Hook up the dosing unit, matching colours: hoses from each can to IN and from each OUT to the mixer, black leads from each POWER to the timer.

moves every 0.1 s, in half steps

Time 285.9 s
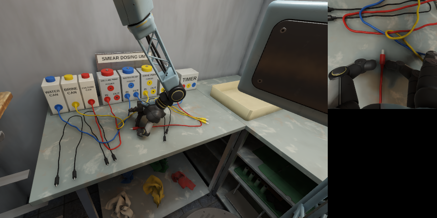C535 R480636393439579494474488596020t500473654i530617664m500517660r470622659e478479363

Rr500502498
Rt500500503
hold
Rr500503497
R501512504t500501504
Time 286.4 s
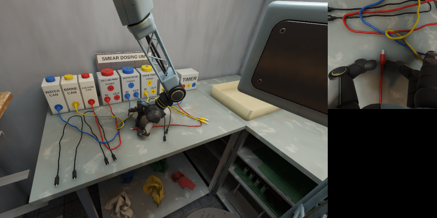C535 R480636393439579494474488596020t500474654i530617664m500517660r470622659e478479363

R501508504
R501506504r500503496
hold
Rt500501502
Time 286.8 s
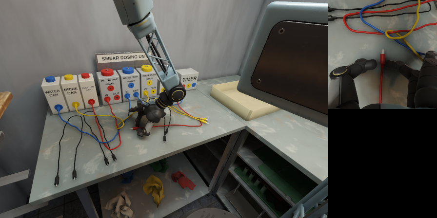C535 R480635393439579494474488596019t500474656i530617664m500517660r470621660e478479363

Rr500504495
Rr500504495
R499512504t500501501r500505494
Rr500506493
R498514506t500501501r500507492
Rt500501501r500508491
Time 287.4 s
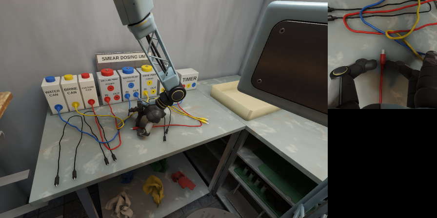C535 R480635393439579494474488596019t500475655i530617664m500517660r470622659e478479363

R500514506t500501501r500509490
Rr500508492
Rr500503497
Rr500501500
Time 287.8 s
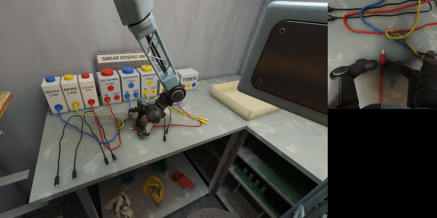C535 R480636393439579494474488596018t500476654i530617664m500517660r470626655e478479364

Rr500499501
Rr500498502
R501508504t500500502r500497502
R500502500
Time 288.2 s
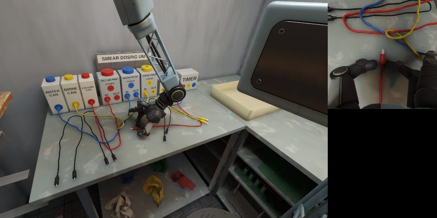C535 R480636393440579494475488596018t500476655i530617664m500517660r470623658e478479364

R502498501r500499501
R504498501t500499502
R505500504t500499501
hold
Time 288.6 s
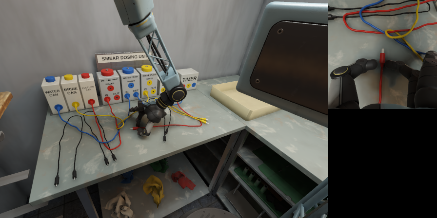C535 R481635394439579495474487596018t500476656i530617664m500517660r470624658e478479364

R502504501t500499500
R500506500
hold
hold
Rt500501503i500508493m500498500r500501499
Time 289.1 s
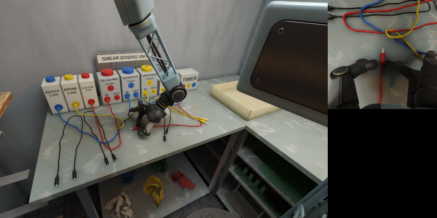C535 R481635394439579494474487596018t500476655i530617664m500517660r470624658e479479364

Rt500504503m500495500
Rt500504503
Rt500504502m500495500
Rt500504501m500495500
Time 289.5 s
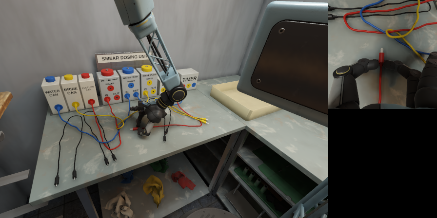C535 R481635393439579494474487596009t500480657i530623659m500512660r470624657e479479364

Rt500504501m500495500
Rt500499501m500499500
Rt500501499i500499500m500496497r500497502
Ri500496503r500494505
